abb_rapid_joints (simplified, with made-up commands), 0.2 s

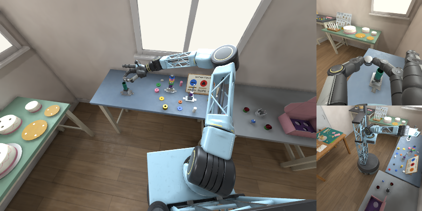R joints 28 70 61 89 23 40 -20, 778 366 1045, -6 94 -34, 100 7 2, 20, tips 0 -26 176, 30 108 170, 0 18 176, -30 95 176. Torso joints 545. Base. Camera 13 195 1686, 58 -7 -81, -11 -99 0
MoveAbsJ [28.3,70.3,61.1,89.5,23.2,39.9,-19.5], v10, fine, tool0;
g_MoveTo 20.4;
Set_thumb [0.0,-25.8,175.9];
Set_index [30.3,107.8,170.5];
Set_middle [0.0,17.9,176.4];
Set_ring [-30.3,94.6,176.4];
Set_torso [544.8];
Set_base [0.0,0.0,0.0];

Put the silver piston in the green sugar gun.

MoveAbsJ [24.7,67.7,56.1,88.0,31.0,40.4,-24.4], v100, fine, tool0;
g_MoveTo 5.4;
Set_thumb [0.0,-15.9,173.1];
Set_index [30.3,108.8,169.7];
Set_middle [0.0,2.8,170.4];
Set_ring [-30.3,94.5,176.4];
